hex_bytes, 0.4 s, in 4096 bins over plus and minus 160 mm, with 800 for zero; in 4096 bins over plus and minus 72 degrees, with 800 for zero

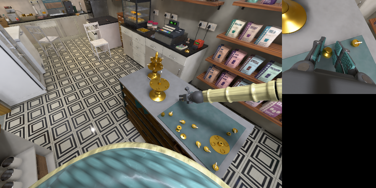R 367 711 599, -5 78 63, 100 1 7, 31. Base. Camera 1643, 0 74 67, 100 0 0

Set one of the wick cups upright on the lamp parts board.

74A8C37C172A677961C03800800800
